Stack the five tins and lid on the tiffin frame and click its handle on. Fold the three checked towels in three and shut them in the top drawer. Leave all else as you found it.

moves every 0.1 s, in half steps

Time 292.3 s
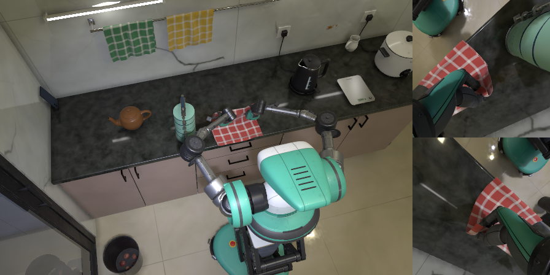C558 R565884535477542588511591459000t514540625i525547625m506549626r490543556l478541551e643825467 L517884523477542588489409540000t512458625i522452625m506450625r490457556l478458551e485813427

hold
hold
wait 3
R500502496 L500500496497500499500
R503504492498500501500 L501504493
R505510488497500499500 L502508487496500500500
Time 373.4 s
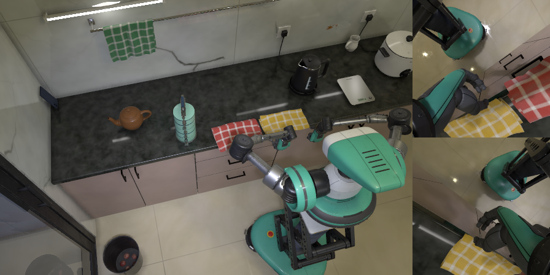C558 R655906507480562576515578440023t515528625i523565625m506566625r490540566l479539560e734829474 L598906493480562576484422560022t515472624i523435625m507434625r490459566l479461559e540826436

R500500500 B496500500
B484502500
R501498497503500501500 B468505500
R501494488503500501500 L502492487503500501500 B456507500
B452507500
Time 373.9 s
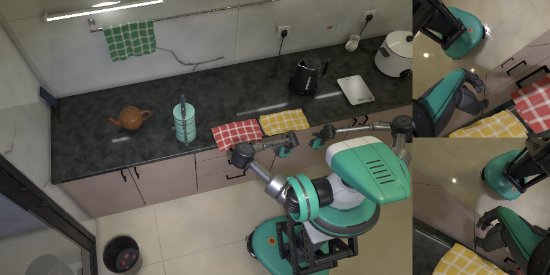C558 R656907493480562576515578440023t515528625i523565625m506566625r490540566l479539560e735829462 L600906479480562576484422560022t515472624i523435625m507434625r490459566l479461559e542826424

B456506501
B467504501
B484502500
hold
hold
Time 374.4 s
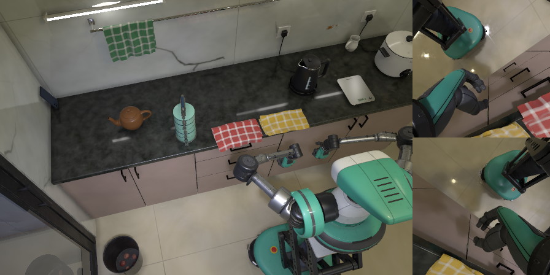C558 R658907482480562576515579440023t515528625i523565625m506566625r490540566l479539560e737829448 L601906467480562576484421560022t515472624i523435625m507434625r490459566l479461559e543826410

hold
hold
hold
hold
hold
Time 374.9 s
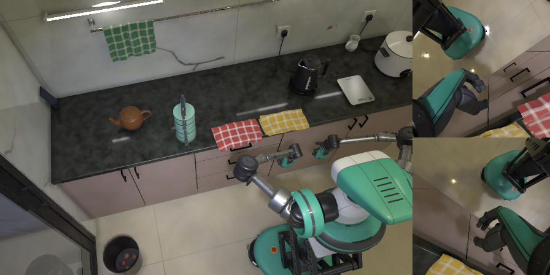C558 R658906481480562576515579440023t515528625i523565625m506566625r490540566l479539560e737829448 L602906467480562576484421560022t515472624i523435625m507434625r490459566l479461559e543826410

hold
hold
L493504499503500501500t500503500i500497500m500498500
L486512498505500502500t500508500i500492500m500492500
L476522501507500501500t500508500i500492500m500492500
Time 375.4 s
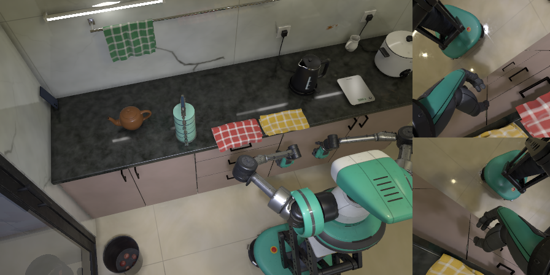C558 R658906482480562576515579440023t515528625i523565625m506566625r490540566l479539560e737829448 L600908467480560578485420558033t515477624i523429625m507429625r490459566l479461559e543826409

L466530504508500503500
L454540506511500503500
L447546507515500503500
L442550505518500504500
L440552506518500504500
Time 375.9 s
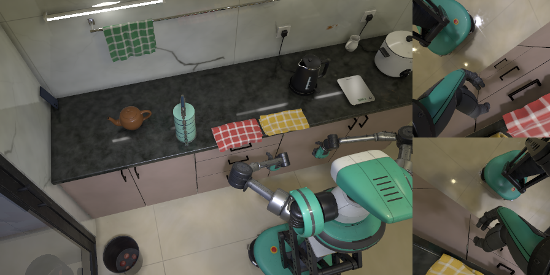C558 R658906482480562576515579440023t515528625i523565625m506566625r490540566l479539560e737829448 L586920469478549584487413547039t515480624i523426625m507426625r490459566l479461559e538831403

L440554506516500505500
L440554506516502505500
L440552511518502504500
L441552517515500503500
L444548527515500503500
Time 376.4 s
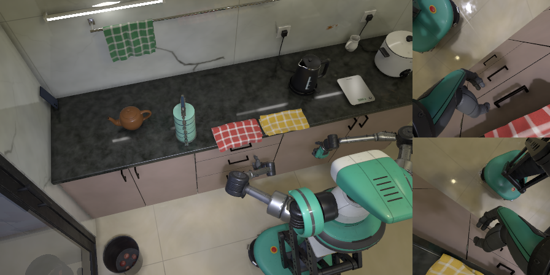C558 R658906482480562576515579440023t515528625i523565625m506566625r490540566l479539560e737829448 L570933473476535591491406534039t515480624i523426625m507426625r490459566l479461559e535839397

L449544536515500503500
L456538541513500502500
L463530542510500502500
L471524535507500501500
L478518527505500502500
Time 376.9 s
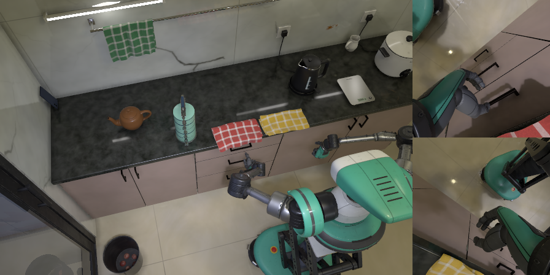C558 R658906482480562576515579440023t515528625i523565625m506566625r490540566l479539560e737829448 L560942483476526594493403525039t515480624i523426625m507426625r490459566l479461559e537846398

L485512519
L492506511503500501500
L497502506
hold
hold
hold
